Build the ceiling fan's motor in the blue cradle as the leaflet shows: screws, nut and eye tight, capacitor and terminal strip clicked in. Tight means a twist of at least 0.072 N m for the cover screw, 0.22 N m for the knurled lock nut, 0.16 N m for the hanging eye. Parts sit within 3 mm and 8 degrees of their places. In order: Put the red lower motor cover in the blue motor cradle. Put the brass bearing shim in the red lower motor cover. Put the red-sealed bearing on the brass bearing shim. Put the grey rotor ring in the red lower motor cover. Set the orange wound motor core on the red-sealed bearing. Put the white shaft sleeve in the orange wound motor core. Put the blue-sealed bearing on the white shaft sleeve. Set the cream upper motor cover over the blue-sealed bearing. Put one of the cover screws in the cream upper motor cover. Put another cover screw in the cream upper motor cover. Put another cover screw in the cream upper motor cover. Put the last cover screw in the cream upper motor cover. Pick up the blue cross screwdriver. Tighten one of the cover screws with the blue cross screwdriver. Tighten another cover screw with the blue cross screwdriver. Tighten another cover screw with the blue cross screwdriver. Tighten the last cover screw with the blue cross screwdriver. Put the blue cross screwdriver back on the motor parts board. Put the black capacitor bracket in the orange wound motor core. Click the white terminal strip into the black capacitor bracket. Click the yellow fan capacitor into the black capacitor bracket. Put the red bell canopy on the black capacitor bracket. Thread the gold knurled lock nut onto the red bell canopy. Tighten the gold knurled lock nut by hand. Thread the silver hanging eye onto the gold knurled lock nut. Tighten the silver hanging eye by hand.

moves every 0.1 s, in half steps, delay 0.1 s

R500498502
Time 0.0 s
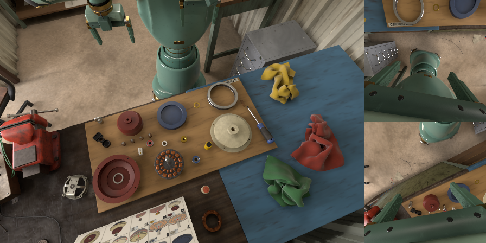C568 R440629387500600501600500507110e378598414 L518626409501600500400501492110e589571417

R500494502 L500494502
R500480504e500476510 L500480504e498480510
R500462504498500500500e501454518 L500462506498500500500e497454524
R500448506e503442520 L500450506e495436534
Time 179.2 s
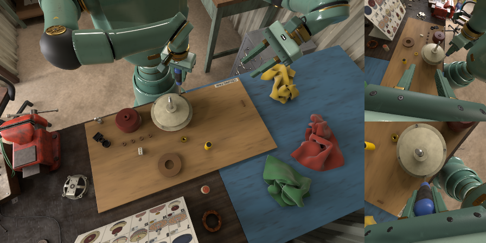C568 R499648360501600499412501547029e434578333 L551611342432570478469499595045e594604420

R496508502502610502500
R498508504500610502500
R498508504500610502500
R498508504500608502500
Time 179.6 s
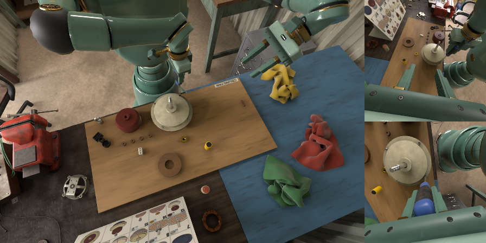C568 R499648360501600500471501596029e435569337 L551611342432570478469499595045e594604420

R498506502500610502500
R496506502500612500500
R496506502500610500500
R498508500500610502500
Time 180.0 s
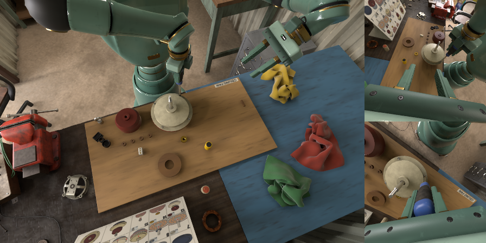C568 R499648361501600500548500588029e437559343 L551611342432570478469499595045e594604420

R500506500500610504500
R496506498500610502500
R496506500498608502500
R496506500498610502500
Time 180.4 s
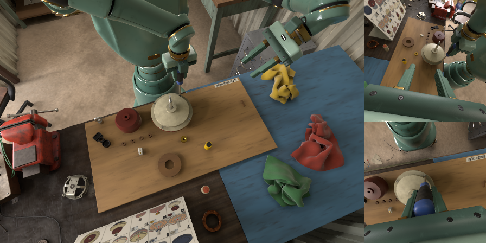C568 R500648360501600501596499528029e441551350 L551611342432570478469499595045e594604420

R498506498498610504500
R498506498498610504500
R494506498498586502500
R494506502496544502500
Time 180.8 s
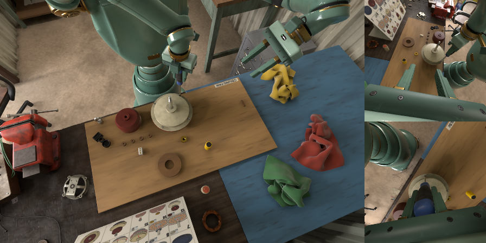C568 R500648360501600501587500451029e445545360 L551611342432570478469499595045e594604420

hold
hold
hold
R498492500500500502500
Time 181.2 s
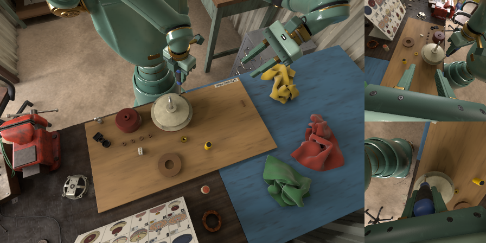C568 R500648361502600500576499435029e446543363 L551611342432570478469499595045e594604420

R496486498500492504500e487504482
R494486502500452504500e472532439
R498494504500410502500e463554413
R500498500502388500500
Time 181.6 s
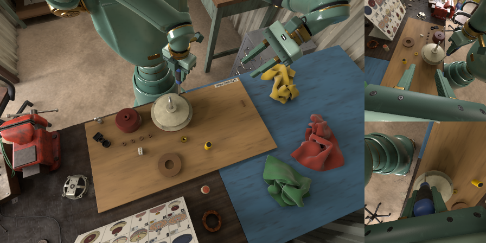C568 R500646361499600500585500447029e443546358 L551611342432570478469499595045e594604420

R500500500502384500500
R498500502502382500500
R496498506500382500500
R498498504500382502500
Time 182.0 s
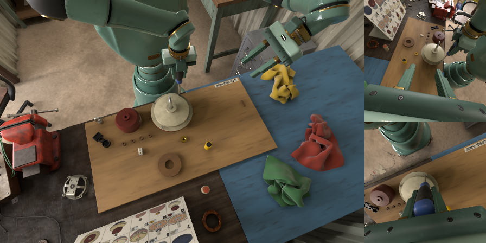C568 R499646361500600500593500538029e437560342 L551611342432570478469499595045e594604420

R500500500502384502500
R500500500502384502500
R498500500502384500500
R496498502500384500500
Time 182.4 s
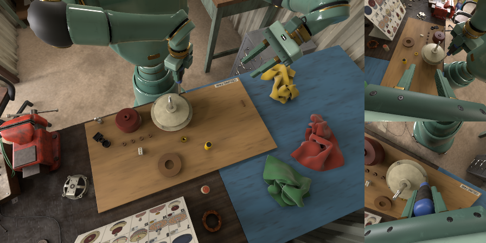C568 R499646361500600500542500591029e435568337 L551611342432570478469499595045e594604420

R498498500500384500500
R498498500500384500500
R498500500500382500500
R502500500500384502500
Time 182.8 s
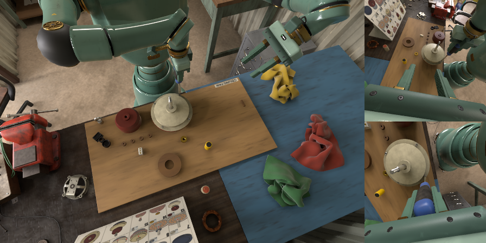C568 R499646360500600500459500591029e433579333 L551611342432570478469499595045e594604420

R502498500500382502500
R500498500500384500500
R500500500500384500500
R500500500500382500500
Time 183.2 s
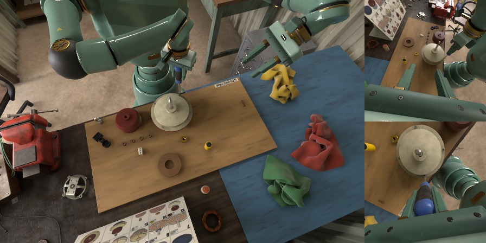C568 R499646360500600500404500530029e433589331 L551611342432570478469499595045e594604420

R504498502500382502500
R504498500500384502500
R500500500500390500500
R500502498502422500500
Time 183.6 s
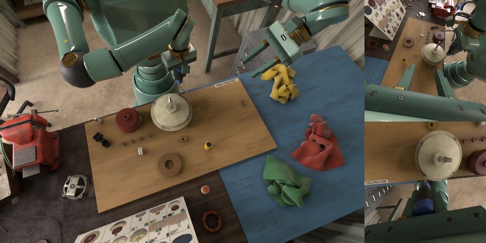C568 R499646360499600500415499447029e434598331 L551611342432570478469499595045e594604420

R500502500500460500500
R500502502500486500500
hold
hold
